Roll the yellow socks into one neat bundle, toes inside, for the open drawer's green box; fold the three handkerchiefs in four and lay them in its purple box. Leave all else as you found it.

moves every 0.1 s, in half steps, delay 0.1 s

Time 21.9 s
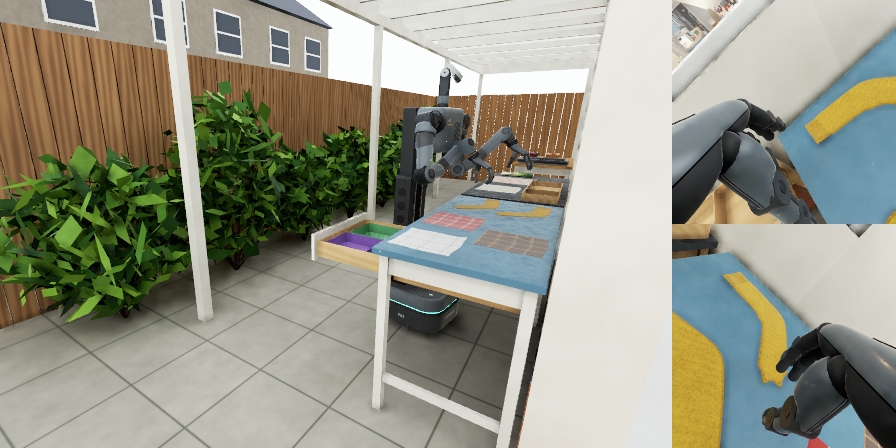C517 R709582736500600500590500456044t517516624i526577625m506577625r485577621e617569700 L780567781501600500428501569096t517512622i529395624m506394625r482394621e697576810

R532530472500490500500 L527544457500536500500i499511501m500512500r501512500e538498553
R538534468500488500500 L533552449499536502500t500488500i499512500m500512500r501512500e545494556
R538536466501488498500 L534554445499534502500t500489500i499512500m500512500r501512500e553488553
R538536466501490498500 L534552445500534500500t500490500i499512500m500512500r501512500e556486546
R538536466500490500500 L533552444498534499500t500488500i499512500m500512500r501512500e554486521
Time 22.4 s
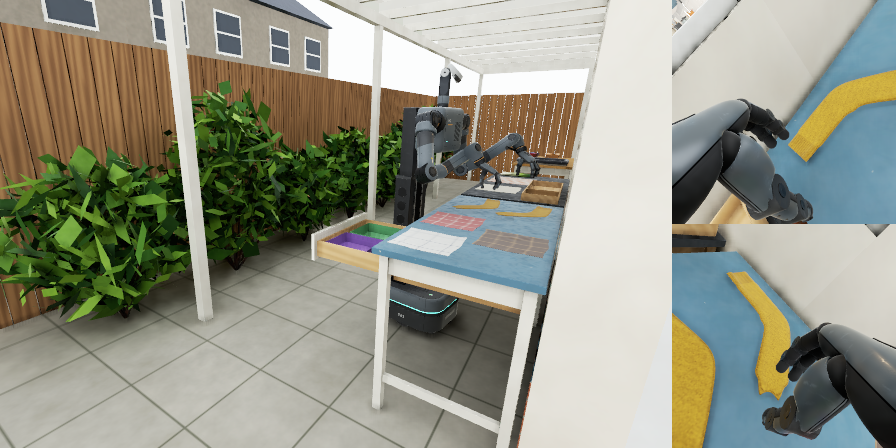C517 R718590728500600500594500465044t517516624i526577625m506577625r485577621e619566695 L788578769500600500452500588067t517496624i527413625m506412625r484412621e710573824

R538536466500490500500 L534554445498534499500t500496500i500501500m500501500r500505500
R538536466501490498500 L535554443498536499500t500487499i500505499m500502499r500504500
R538536466501490498500 L535552443498536499500t500499500i500503500m500504500r500503500
R536538467500490500500 L535552443498534499500t500497500m500505500
R535542469500490500500 L534554445500534500500t499500500m500504500
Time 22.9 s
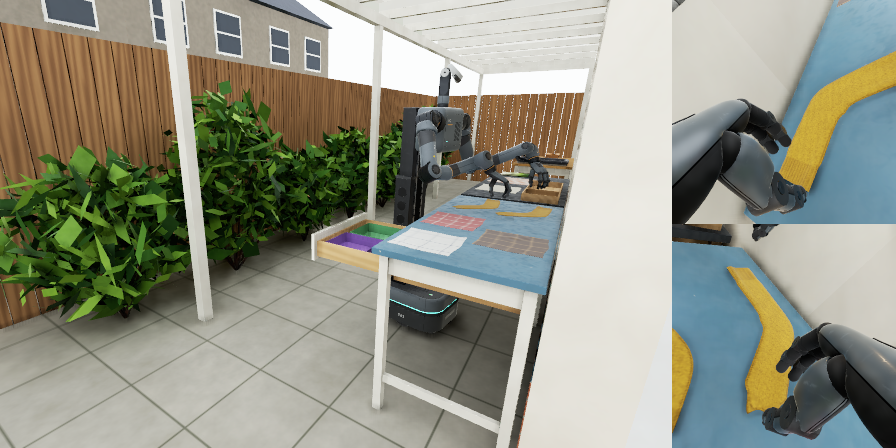C517 R729599719499600500597500474044t517516624i526577625m506577625r485577621e623564691 L797592754500600500484500599047t517484624i526422624m506420624r485421621e725569820

R531548474501490498500 L532558451500534500500t500491499i500504500m500501500
R522554479501490498500 L529562458498534499500t500499500i500501500m500501500
R511554489500490500500 L519564471498534499500t501495500i500503500m500502500
R503548497500488500500 L509562484498534499500t500503500i500498500m500501500
R500540500501488498500 L505552493500534500500
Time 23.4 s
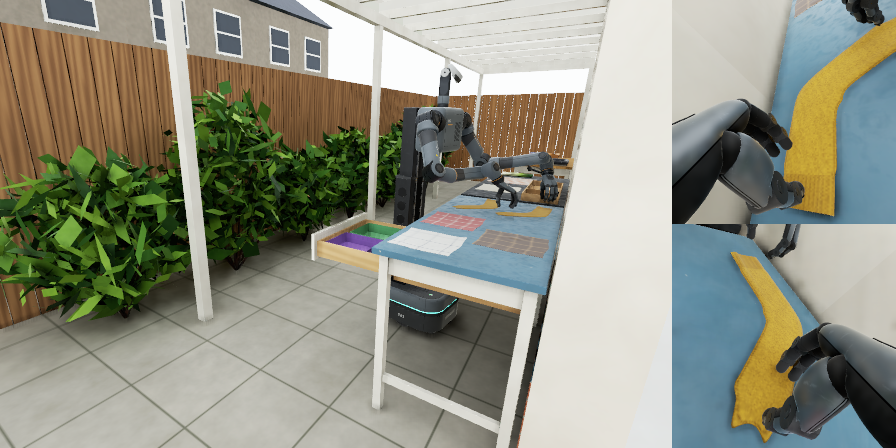C517 R735612714499600500599501484044t517517624i526577625m506577625r485577621e625563690 L805609742499600500518500598040t517480623i526425625m506423624r485422621e738562811

R498532499501490498500 L503540499500532500500i500498500
R498524499 L499530502499520497500
R500518500 L499524502
R499510502 L499514502500500500500
hold
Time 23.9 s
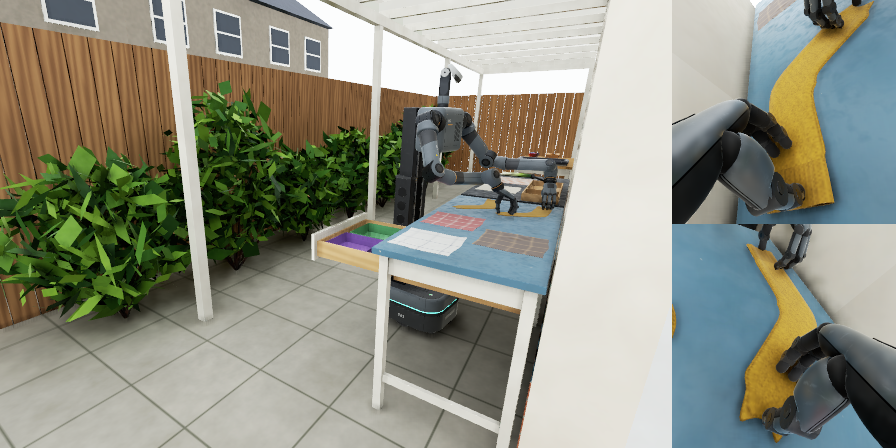C517 R735619714500600500599500490044t517517624i526577625m506577625r485577621e625564690 L805618742500600500536500593043t517483623i526423625m506423624r485423621e742559807

R500504500
hold
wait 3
L500504500
Ri500501500
hold
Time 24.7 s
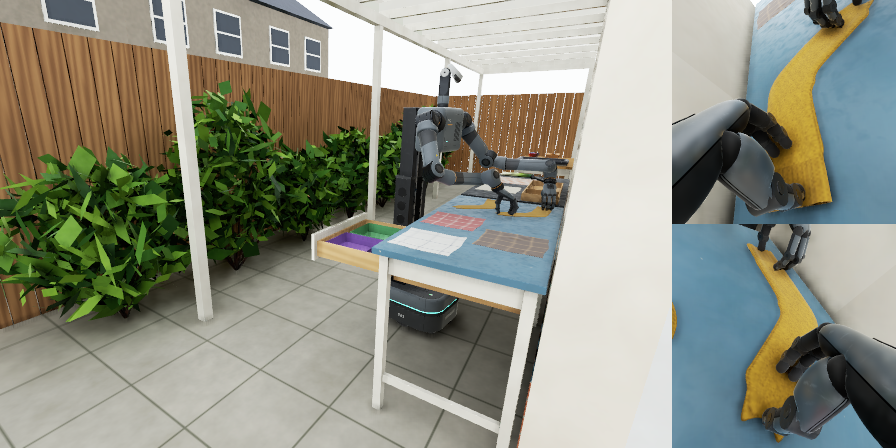C517 R735619714500600500599500490044t517516624i526577625m506577625r485577621e625564690 L805618742500600500536500593043t517483623i526423625m506423624r485423621e742559807

hold
R500506500e502496494 L500506500
R500510500 L500508500
L500508500
hold
L500506500
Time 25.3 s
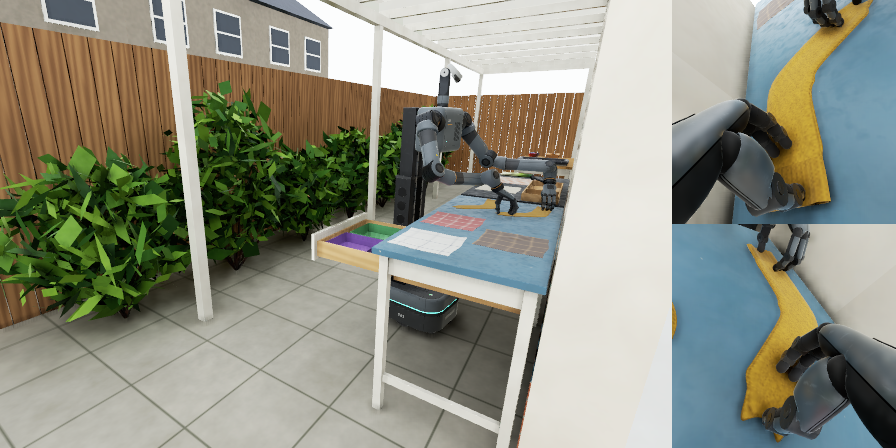C517 R735619714501600500599499490043t517516624i526576625m506577624r485577621e625563690 L805619742500600500536500593043t517483624i526423625m506424624r485423621e742559807

hold
Ri500501501 Lt500500501m500499501
Rt500503500i500498501m500498501r500497500 Lt500498501i500503500m500502501r500503500
R501508498t500505500i500496500m500496500r500495500 L499506497t500495500i500505500m500504500r500505500
R503506499i499494500m500495500r500495500 L497506497t500494500m500505500r500505500
R504508500t500505500i499493500m500495500r500495500 L497508497t500494500i500505500m500505500r500505500
R505508498t500504500m500495500r500495500 L497508497t500495500i500505500m500505500r500505500
R505506498t500504500i499494500m500495500r500495500 L495506496t500495500i500505500m500505500r500505500
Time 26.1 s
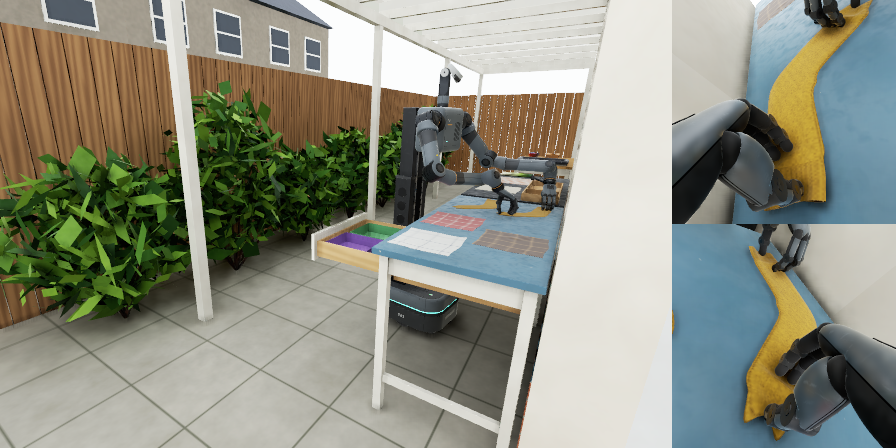C517 R736619714501600500599499490030t517523624i526570625m506570624r485569621e626563690 L804618741500600500536500593030t516477624i526430625m506430625r485430621e742559807

R504508500t500504500i499493499m500495500r500495500 L495506496t500495500i500505500m500505500r500505500
R505508498t500504500i499493499m500495500r500495500 L497508497t500495500i500505500m500505500r500505500
R505506498t500505500i499494500m500495500r500494500 L497506497t500495500i500505500m500505500r500505500
R504506500499500502500t500505500i500495500m500495500r500494500 L495506496t500494500i499505500m500505500r500505500
R504506500t500505500i500495500m500496500r501494500 L495506496t501494500i499506500m500505500r500505500
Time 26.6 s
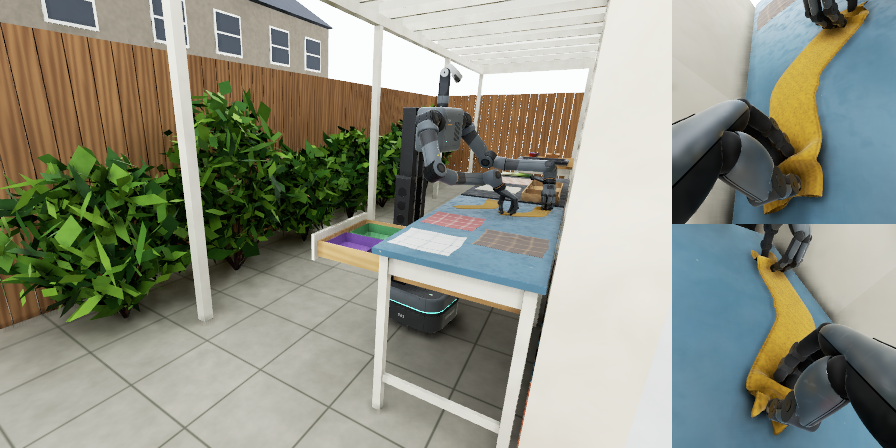C517 R738619714500600500599500490018t517528624i525562625m506563624r486562621e628563690 L803618739500600500536500593018t516471624i525437625m506437624r486437621e741559807

R505506498t500505500i499494500m500495500r501494500 L497506497t501494500i499505500m500505500r500505500
R505506498t500505500m500495500r501494500 L497506497t500494500i499506500m500505500r500505500
R505506498t500505500i499494500r501494500 L495506496t500494500i499506500m500505500r500506500
R505506498t500506500i499494500m500495500r501494500 L495506496t500493499i499506499m500505500r500506500
R505506498t500506500i499494500m500495500r501494499 L497506497t500493499i499507499m500505500r501506500
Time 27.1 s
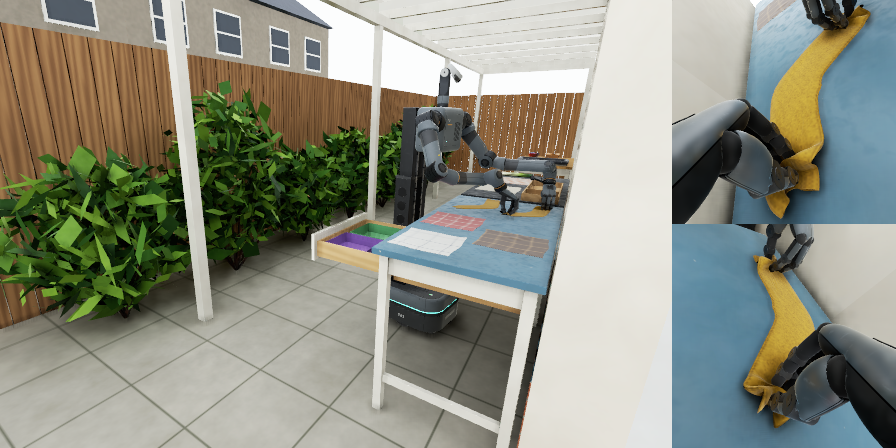C517 R739619714500600500599500490004t517535624i524554625m506557624r487553622e629563690 L802618738500600500536500593003t516464624i524445625m506444625r487445621e741560806

R505506498t500506500i499493499m500495500r500495499 L496506498t500493499i499506499m500505500r501506500
R503504499t500507499m500495500 L496506498t501497499m500506499r501506500
Rt500504499m500495500r500498500 L498504499t501497499i499506499m500506500
R501502498i500498499m500494499 L500502500t501491498i500504499m500502499
R501500498t500509498i500496499m500498499 L499500502t502484496i499507498m500503498
